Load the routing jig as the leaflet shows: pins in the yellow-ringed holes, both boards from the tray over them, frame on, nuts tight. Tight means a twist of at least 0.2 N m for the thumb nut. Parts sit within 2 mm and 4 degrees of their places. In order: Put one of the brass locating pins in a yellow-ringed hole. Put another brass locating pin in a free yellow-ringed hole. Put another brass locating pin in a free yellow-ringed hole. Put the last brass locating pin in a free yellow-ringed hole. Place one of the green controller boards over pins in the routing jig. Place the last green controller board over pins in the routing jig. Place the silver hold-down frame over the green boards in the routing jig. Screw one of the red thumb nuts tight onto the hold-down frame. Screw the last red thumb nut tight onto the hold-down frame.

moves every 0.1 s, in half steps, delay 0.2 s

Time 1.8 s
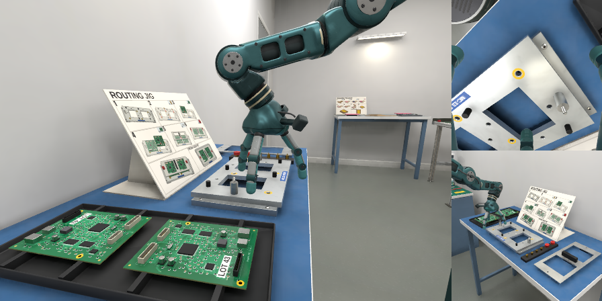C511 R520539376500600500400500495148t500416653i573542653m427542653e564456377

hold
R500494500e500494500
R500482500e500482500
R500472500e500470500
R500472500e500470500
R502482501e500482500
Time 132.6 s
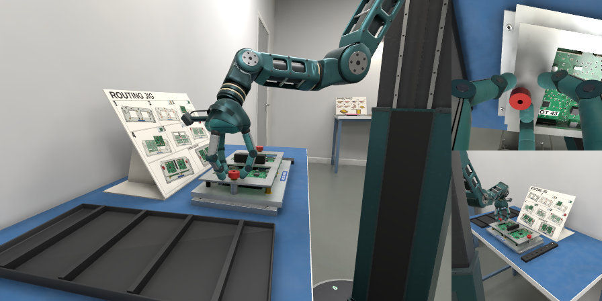C511 R500537376500600500561500579034t500477652i520512652m474515654e574477405

R546504517500490500500m502499499
R560502532498490499500
R544502535499490497500i495497499
R498498529500490500500i494496499
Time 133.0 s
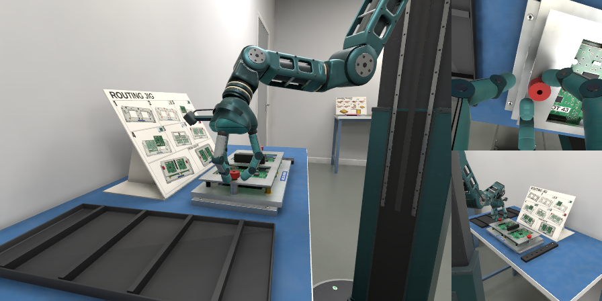C511 R506538376500600500555500583034t500476652i526515653m480512652e581481407

R458500526500488500500i498499500m499500501
R439502530500488500500
R447502517501490498500
R476502485501490498500t500506499
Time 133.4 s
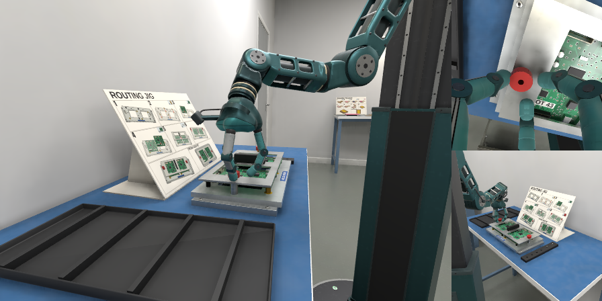C511 R503538381499600500548500588034t500472653i520512652m479512653e576478409

R500498455500490500500t500501500
R508496434499490502500m503498499
R518498448501490503500t500499500m506496498
R528502489501490503500m507496497
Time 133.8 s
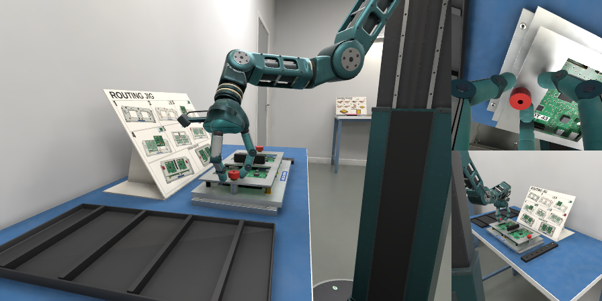C511 R501537376501600500541500591034t500477652i520512652m474515654e571475406

R540504527500488500500i501500500m502499499
R550504545499488497500
R535504543499490497500i495497498
R491498530498490499500i494496498m499501501
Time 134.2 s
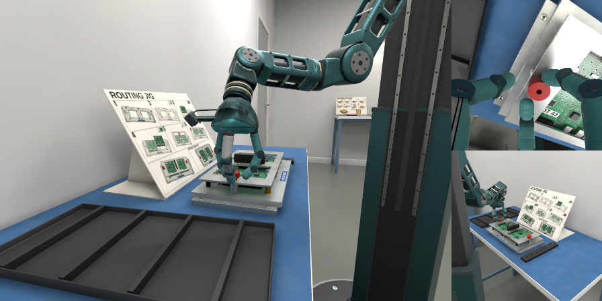C511 R506538377500600501533499594034t500476652i526515654m480512652e578479408

R454498517500490500500i498499499
R434502516502490501500
R444502503502490501500i501500501
R479500480501490498500t500506499
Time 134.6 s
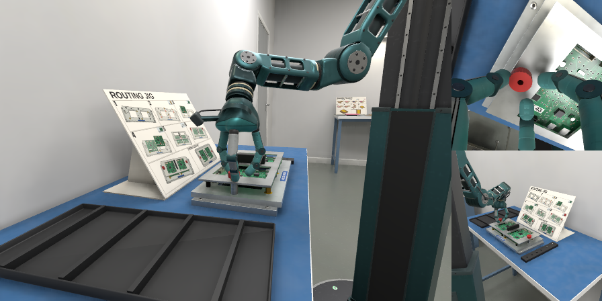C511 R502538381499600500525500597034t500471654i520512652m479512653e571476409

R512498454500490500500t500502500
R525496438499490502500t500500499
R529498452499490502500t500499500m506496498
R530502497500488500500m507496497
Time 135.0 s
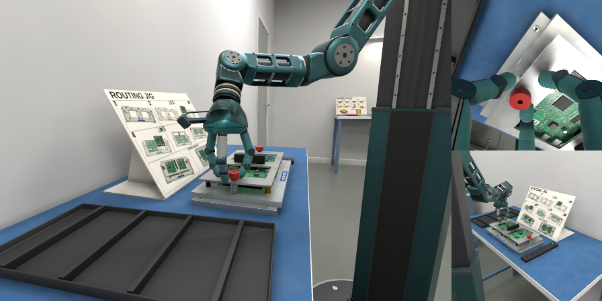C511 R500538377500600500519500598036t500477653i521512653m473515654e568473407

R533504537500488500500m502499499
R538504556499490497500i498499499
R522504549499490497500i495497498
R483500524498490499500i494496497
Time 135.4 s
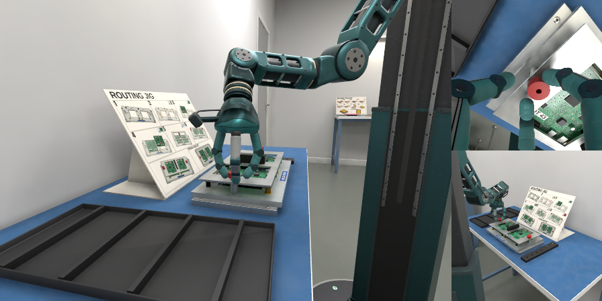C511 R506538376499600501511499599035t500476652i526515654m480512652e572476407

R450498504500490500500i498499499
R432500500502490501500
R447500491502490501500t500506498
R487500475500490500500t500506498
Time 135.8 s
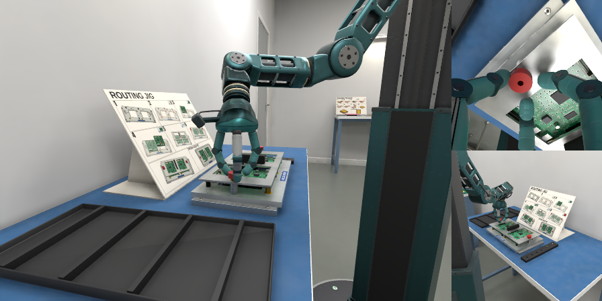C511 R501538380500600500502500600034t500471654i520512652m480512652e565472408

R524498458500488500500t500501500i501500501
R541498445500488500500
R541500460499490502500
R528502503500490500500m506497499
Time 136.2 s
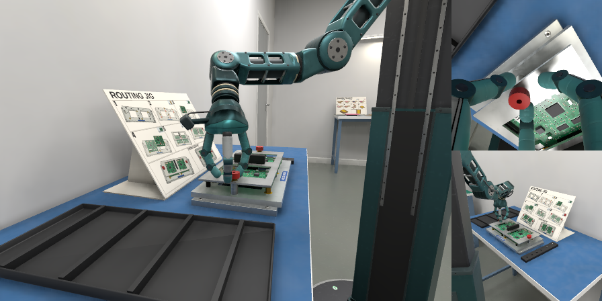C511 R502538375500600500493500600035t500476652i521512653m475514654e565471405

R522504544500490500500m502499500
R522504563499490497500i497498499
R510504553499490497500i494497498m499500500
R478498520500488500500i494496498
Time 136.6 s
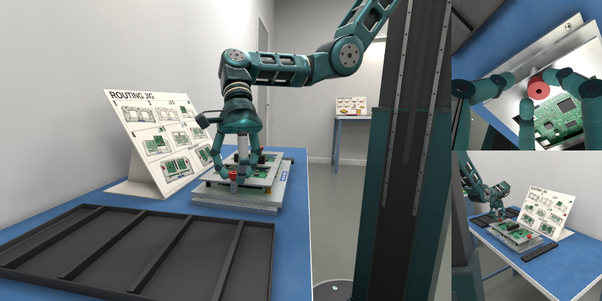C511 R506538377499600500487499599035t500476653i526515654m480512653e569474407

R450498493502488501500i498499499
R433498482502490501500t500502499
R448500477502492501500t500506498i501501500
R494502472500490500500t500506498
